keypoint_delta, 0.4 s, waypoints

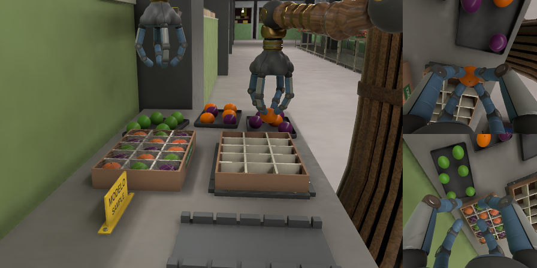R -128 116 1227, 0 100 0, 28 0 -96, 56, tips 0 -38 179, 38 0 179, 0 38 179, -38 0 179. L 213 257 1159, -1 100 0, 63 0 78, 35, tips 0 27 178, 27 0 178, 0 -28 178, -27 0 178. Camera 1195, 0 28 96, 100 0 0

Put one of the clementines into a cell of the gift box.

R501500501499499499499499499t500500500i500500500m500500500r500500500 L501500351499501482509501513t500493497i490500496m500509496r510501495
